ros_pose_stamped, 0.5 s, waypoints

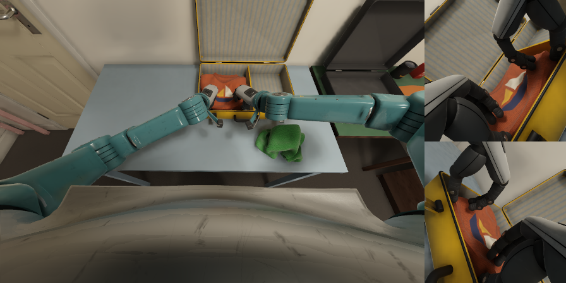R 529 -114 68, 34 0 -94, 78 55 28, 23, tips 15 28 124, 21 66 126, 4 66 125. L 529 11 67, 33 0 -94, -90 32 -31, 23, tips 15 -28 125, 21 -65 125, 4 -65 125. Base. Head 1 66. Camera 130 1 554, 41 0 -91, 1 -100 0
right_pose: {position: {x: 0.5292, y: -0.1136, z: 0.0675}, orientation: {x: 0.466, y: 0.868, z: 0.083, w: 0.150}}
right_gripper: {position: 0.0228}
right_thumb: {thumb_x: 0.0153, thumb_y: 0.0279, thumb_z: 0.1241}
right_index: {index_x: 0.0211, index_y: 0.0657, index_z: 0.1256}
right_middle: {middle_x: 0.0039, middle_y: 0.0656, middle_z: 0.1254}
left_pose: {position: {x: 0.5291, y: 0.0107, z: 0.0671}, orientation: {x: -0.576, y: 0.800, z: -0.096, w: 0.136}}
left_gripper: {position: 0.0227}
left_thumb: {thumb_x: 0.0149, thumb_y: -0.0277, thumb_z: 0.1248}
left_index: {index_x: 0.0210, index_y: -0.0655, index_z: 0.1253}
left_middle: {middle_x: 0.0041, middle_y: -0.0653, middle_z: 0.1248}
base: {forward: 0.0000, left: 0.0000, turn_left: 0.000}
head: {pan: 0.011, tilt: 1.151}

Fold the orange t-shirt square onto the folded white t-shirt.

right_pose: {position: {x: 0.5306, y: -0.1136, z: 0.0715}, orientation: {x: 0.465, y: 0.868, z: 0.084, w: 0.150}}
right_gripper: {position: 0.0231}
right_thumb: {thumb_x: 0.0150, thumb_y: 0.0273, thumb_z: 0.1244}
right_index: {index_x: 0.0212, index_y: 0.0657, index_z: 0.1256}
right_middle: {middle_x: 0.0039, middle_y: 0.0658, middle_z: 0.1255}
left_pose: {position: {x: 0.5299, y: 0.0113, z: 0.0699}, orientation: {x: -0.576, y: 0.800, z: -0.097, w: 0.136}}
left_gripper: {position: 0.0238}
left_thumb: {thumb_x: 0.0151, thumb_y: -0.0259, thumb_z: 0.1250}
left_index: {index_x: 0.0210, index_y: -0.0660, index_z: 0.1248}
left_middle: {middle_x: 0.0042, middle_y: -0.0654, middle_z: 0.1248}
base: {forward: 0.0000, left: 0.0004, turn_left: 0.000}
